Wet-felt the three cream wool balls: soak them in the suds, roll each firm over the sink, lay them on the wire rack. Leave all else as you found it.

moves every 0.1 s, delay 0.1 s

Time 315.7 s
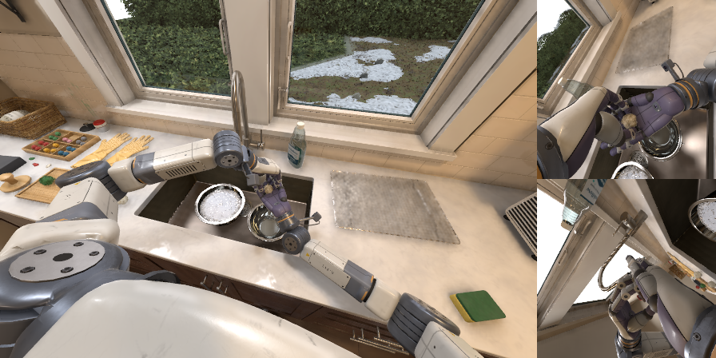C549 R503605349477412541458547577029t556604574i527643597m504653602r482644598l460621588e580622254 L500619345500600500412500452026t515474624i521433625m504433626r488435622l472433609e398581316 E522548

Lt501489498i500506499m500503499r500503500l500503500
L500497500t501488497
L500490500i500506499
L502480500i500507498m500504499r500502500l500501500
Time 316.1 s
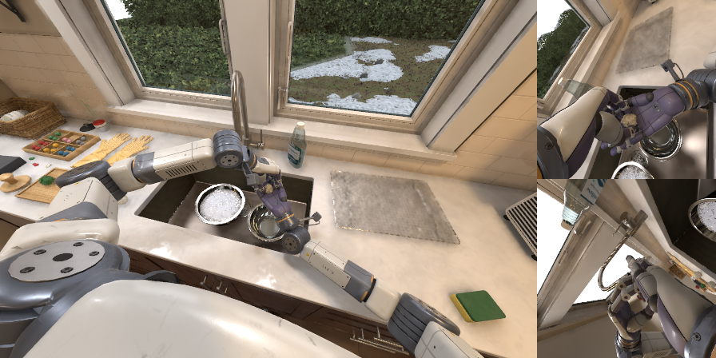C549 R503605349477412541458547577029t556604574i527643597m504653602r482644598l460621588e580622254 L500618345500600500412500452020t516469624i521434626m504434625r488438622l472437609e398581316 E522548

L507469499t500491498
L518466499501501500500
L539476498500503500500l501501500
L557489497500504500500t501492498
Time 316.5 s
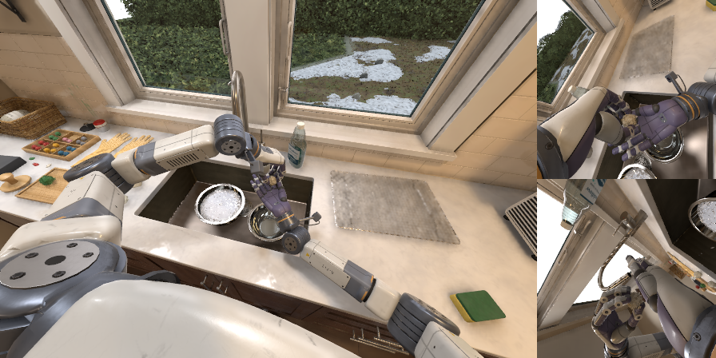C549 R503605349477412541458547577029t556604574i527643597m504653602r482644598l460621588e580622254 L504607345500600500412500453018t515468624i521435625m504435625r488440622l472437609e402579320 E522548

L567497496500504500500t501493498i499505499e565509529
L568501496500504500500t501494498
L567505496500504500500t501494499
L565509496501504500500t500495499r500501500
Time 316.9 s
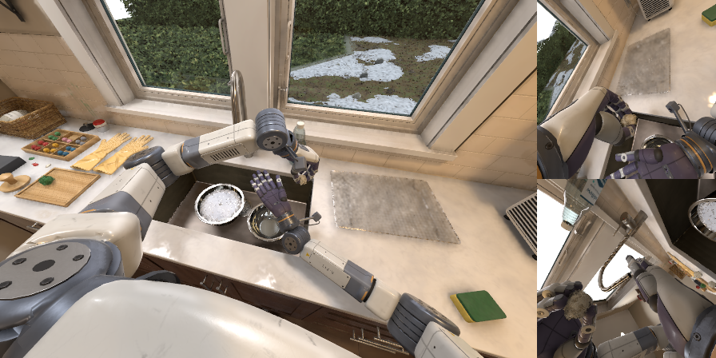C549 R503605349478412541458547577029t556604574i527643597m504653602r482644598l460621588e580622254 L530606344500600500409500458018t515468624i521435625m504435625r488440622l473438609e425582331 E522548

L562514496501503500500i500504499l500501500
L559519496501503500500t500495499m500502500
L557524497500504499500
L555527498500504499500t500496499
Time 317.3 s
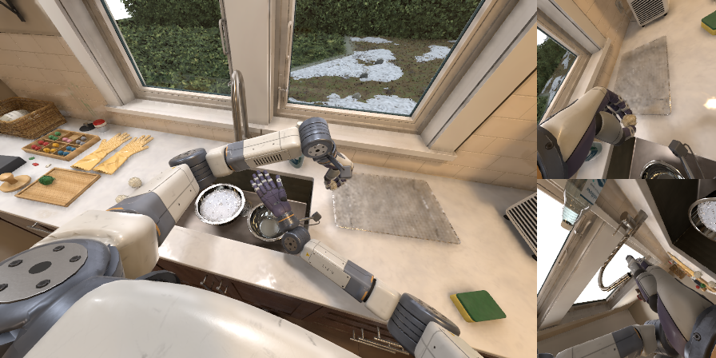C549 R503605349478412541458547577029t556604574i527643597m504653602r482644598l460621588e580622254 L555611342499600500407499463019t515470624i521436625m504435625r488441622l473439609e450585334 E522548

L554529498500503499500t500496499i500503499
L554530497501503499500t500497500i500502500
L554531497501503499500m500501500e548503485
L553531497501503499500t500497500e548500482
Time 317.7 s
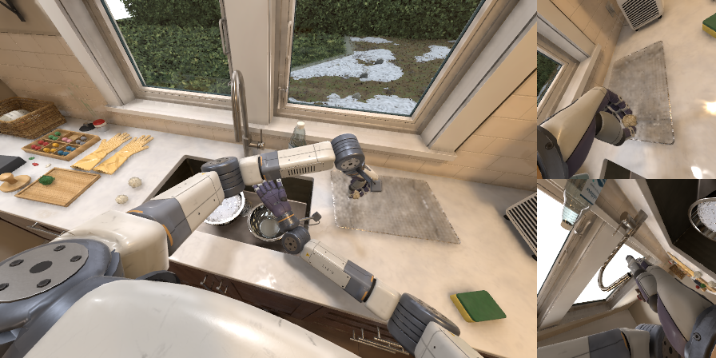C549 R503605349478412541458547577029t556604574i527643597m504653602r482644598l460621588e580622254 L577623341499600500405499467021t515471625i521435626m504435625r488441621l473439609e470588330 E522548

L552531498501503499500i500503499m500502499r500501500l500501500e549492482
L546531498500503499500r500502500l500502500e545486484
L532529500500502499500e533487488
L517528501i500503500m500502500e519494491
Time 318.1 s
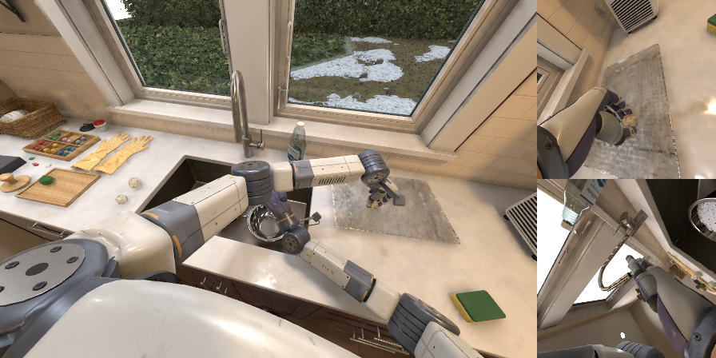C549 R503605349478412541458547577029t556604574i527643597m504653602r482644598l460621588e580622254 L596635340499600500404499472022t515472625i521435625m504436625r488442622l473440609e490585323 E522548

L506528502e510500493
L501526502e505505494
L500523501
L500519500
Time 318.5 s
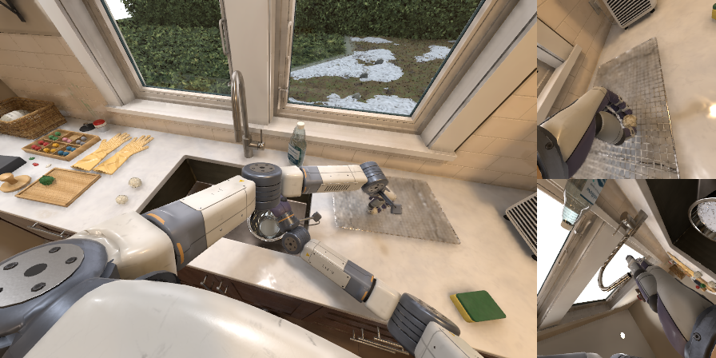C549 R503605349477412541458547577029t556604574i527643597m504653602r482644598l460621588e580622254 L599645340500600500404500472022t514472625i521436626m504436626r488443621l473441609e496584319 E522548

L500511500t501500499i500498499m500498499r500494501l499494500
Lt500507500i500492500m500491500r500491500l499487501
Lt500510500i500488500m500488500r500487500l500484500
Lt500509500l501489500
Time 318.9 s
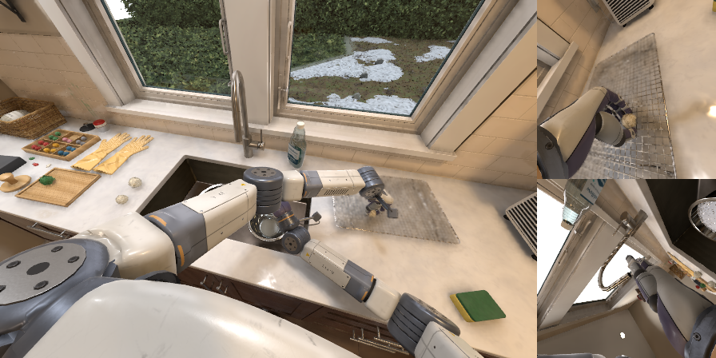C549 R503605349477412541458547577029t556604574i527643597m504653602r482644598l460621588e580622254 L599649340500600500404500472030t515476625i521431626m504430626r488436622l472432610e497586318 E522548

Lr500489500l501492499
hold
hold
hold
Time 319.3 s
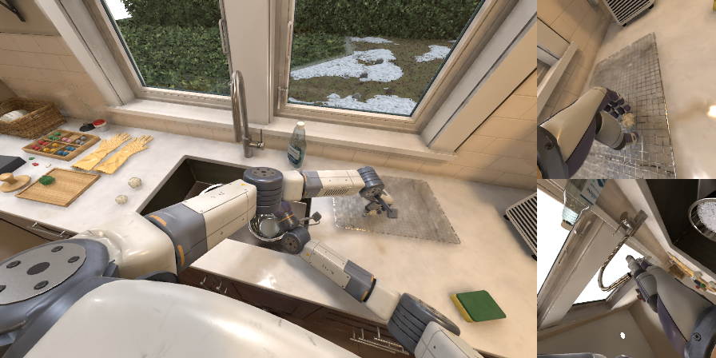C549 R503605349477412541458547577029t556604574i527643597m504653602r482644598l460621588e580622254 L599649340500600500404500472044t515483625i521423626m504423626r488424622l473422609e496586318 E522548

hold
hold
hold
L500491500
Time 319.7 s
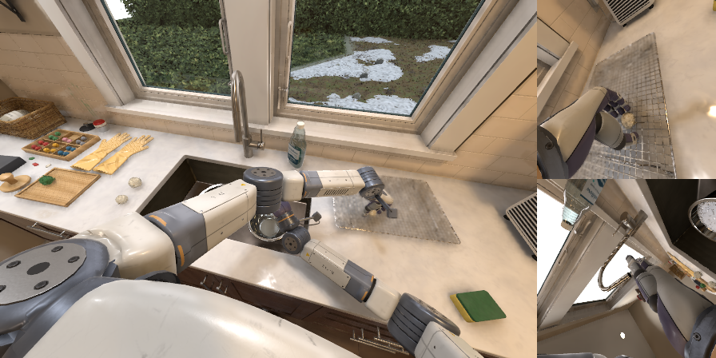C549 R503605349477412541458547577029t556604574i527643597m504653602r482644598l460621588e580622254 L599649340500600500404500472045t515483625i521423626m504423626r487423622l473421609e496586318 E522548

L499481500t500504500i500496500m500496500r500496500l500495500
L495466501t500506500i500494500m500494500r500494500e489482516
L487456501500499500500l500495500e481471525
L469454502500498500500
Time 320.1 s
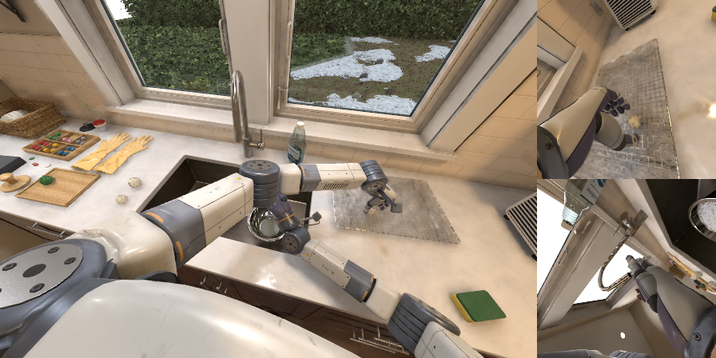C549 R503605349477412541458547577029t556604574i527643597m504653602r482644598l460621588e580622254 L598640340500600500404500472053t515487625i521419626m504419626r487419622l473417609e494583321 E522548

L451459503500496501500r500499500
L439463505500495500500
L437463505500494500500
L437466505499494500500
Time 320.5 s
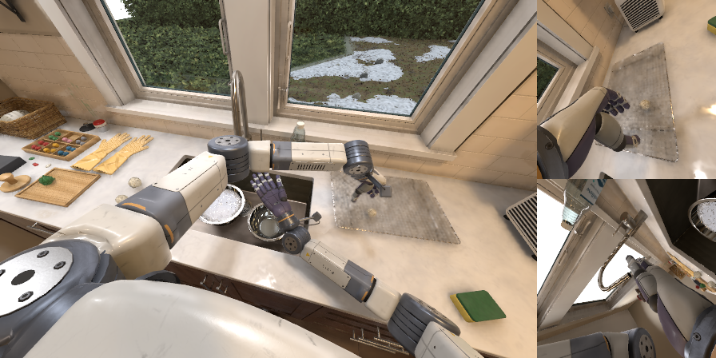C549 R503605349477412541458547577029t556604574i527643597m504653602r482644598l460621588e580622254 L579624341501600501406501466056t515489625i521418626m504418626r487417622l473415609e476574333 E522548

L437467505499494501500
L434471505499495501500
L433476505499495501500
L431481506499495501500
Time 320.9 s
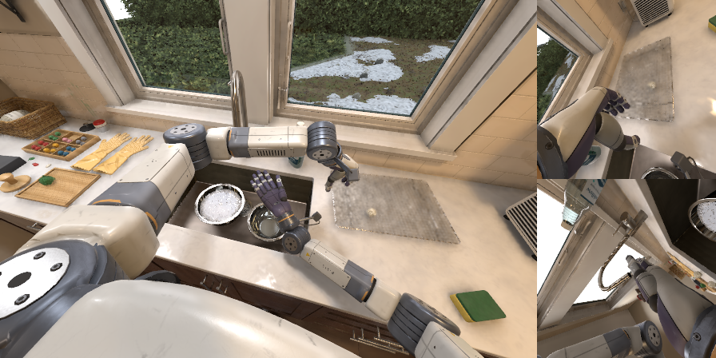C549 R503605349477412541458547577029t556604574i527643597m504653602r482644598l460621588e580622254 L553611343500600501409501459056t515489625i521418626m504418626r487417622l473415609e451570339 E522548

L430486506499495501500
L428491506500495501500
L428495506500495500500e431490478
L428498506500495500500
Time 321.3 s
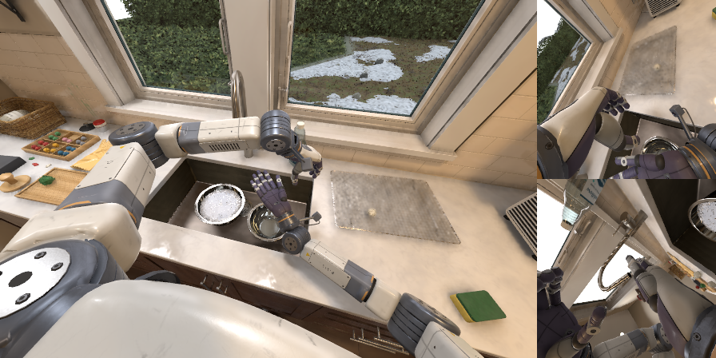C549 R503605349477412541458547577029t556604574i527643597m504653602r482644598l460621588e580622254 L525606345500600501412501452056t515489625i521418626m504418626r487417622l473415609e424567335 E522548

L428499506499495500500
L428501505499495501500
L429501505500494501500
L429502506500493501500
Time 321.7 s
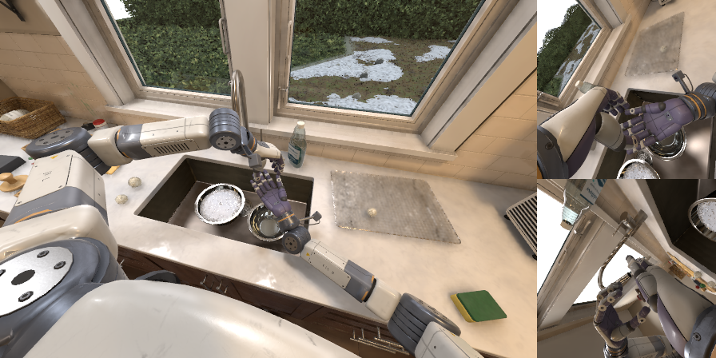C549 R503605349477412541458547577029t556604574i527643597m504653602r482644598l460621588e580622254 L497605348500600501416500446056t515489625i521418626m504418626r487417622l473415609e397562321 E522548

L429504506500492500500
L428507506499490500500
L429509505500489500500
L430510505500487500500
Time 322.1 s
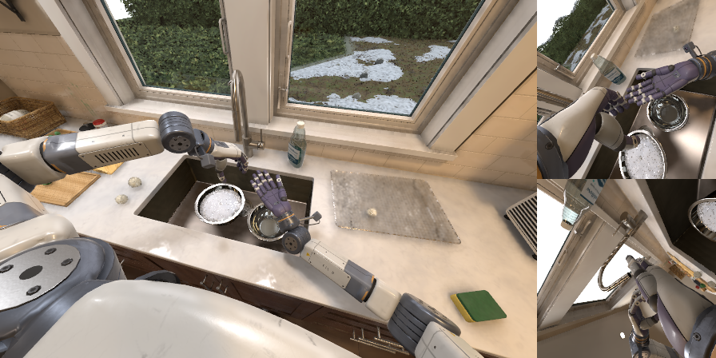C549 R503605349477412541458547577029t556604574i527643597m504653602r482644598l460621588e580622254 L468607350500600500423501436056t515489625i521418626m504418626r487417622l473415609e377556299 E522548

L430512506500485501500
L431514506499484501500
L431516506500483500500e489484457
L431517505500482500500
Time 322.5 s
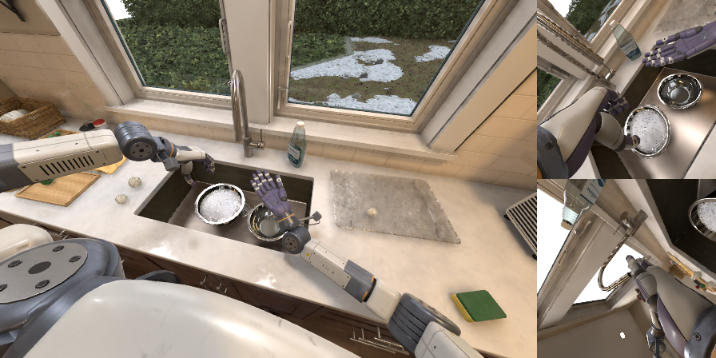C549 R503605349477412541458547577029t556604574i527643597m504653602r482644598l460621588e580622254 L440612352500600500438500422056t515489625i521418626m504418626r487417622l473415609e368547279 E522548

L430517506500482500500
L430517505500482500500
L430517506500482501500e498492479
L431517505500482501500e499496485
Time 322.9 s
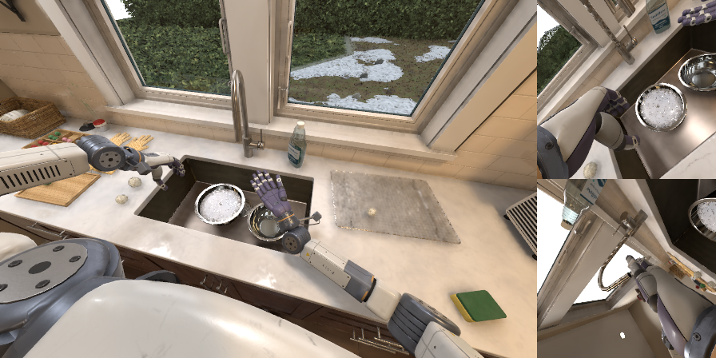C549 R503605349477412541458547577029t556604574i527643597m504653602r482644598l460621588e580622254 L409620354500600500462500408056t515489625i521418626m504418626r487417622l473415609e366541263 E522548

L430516506500482500500e499498488
L431517505500482500500
L430516506500482500500
L430517505500482501500
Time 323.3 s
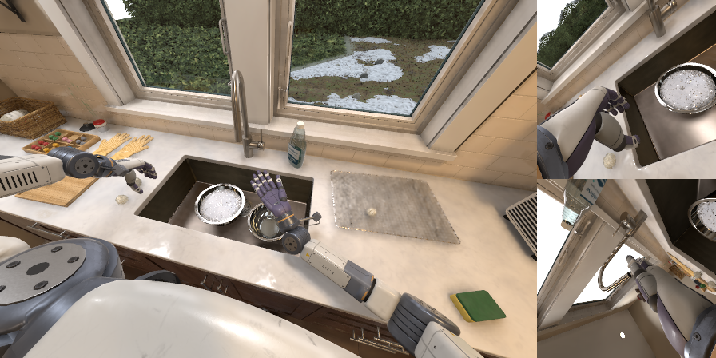C549 R503605349477412541458547577029t556604574i527643597m504653602r482644598l460621588e580622254 L384626356501600500483500401056t515489625i521418626m504418626r487417622l473415609e366541261 E522548

L431516505500482501500
L434516505500482501500
L440514505500484500500
L455511504500488500500
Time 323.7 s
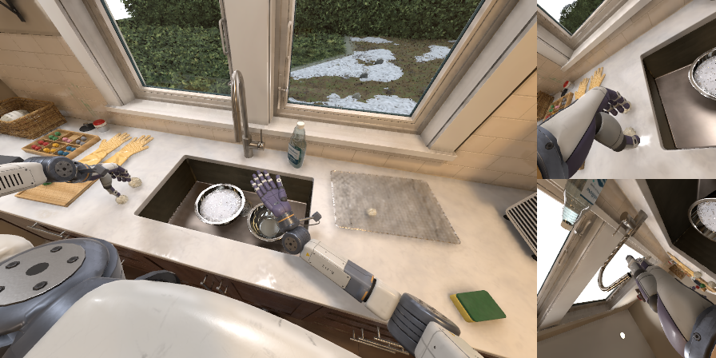C549 R503605349477412541458547577029t556604574i527643597m504653602r482644598l460621588e580622254 L357632358500600500508500400056t515489625i521418626m504418626r487417622l473415609e366542263 E522548

L469507503501492501500
L486503502
L495501500500499501500
L500500500
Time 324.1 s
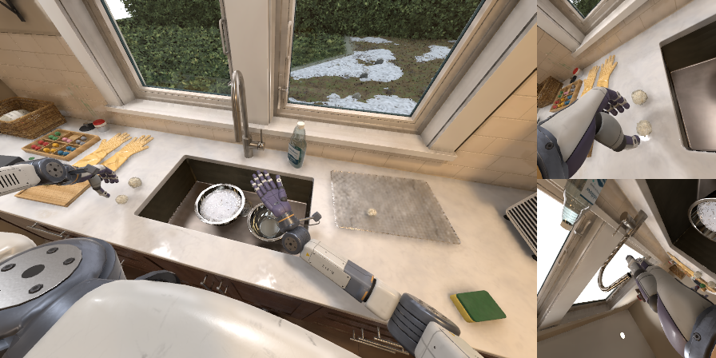C549 R503605349477412541458547577029t556604574i527643597m504653602r482644598l460621588e580622254 L346635359500600501517501401056t515489625i521418626m504418626r487417622l473415609e366545266 E522548

hold
hold
L501506500
L501513499
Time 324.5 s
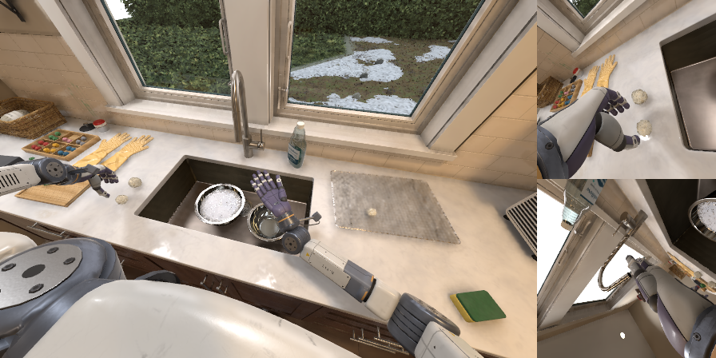C549 R503605349477412541458547577029t556604574i527643597m504653602r482644598l460621588e580622254 L346635359500600500517500401056t515489625i521418626m504418626r487417622l473415609e366545266 E522548

L500521499
L500526499
L500528499
L501527499t500495500i500505500m500506500r500506500l500506500
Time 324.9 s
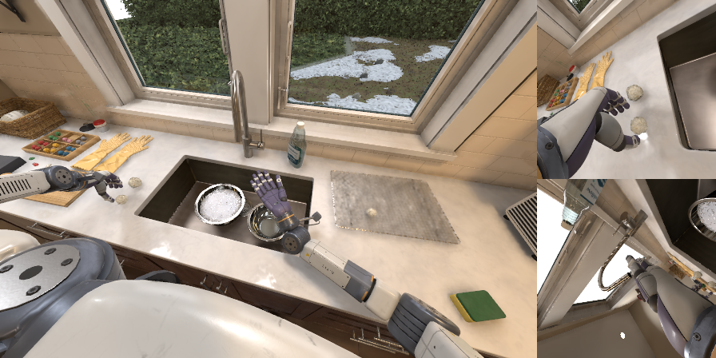C549 R503605349477412541458547577029t556604574i527643597m504653602r482644598l460621588e580622254 L346644359500600500517500401056t515489625i521418626m504418626r487417622l473415609e366548269 E522548

L499523499t500489500i500511500m500512500r500512500l500512500
L500518499t500489500i500512500m500512500r500512500l500511500
L500510499t500489500i500509500r500511500l500510500
Lt500495500i500507500m500506500r500506500l500504500
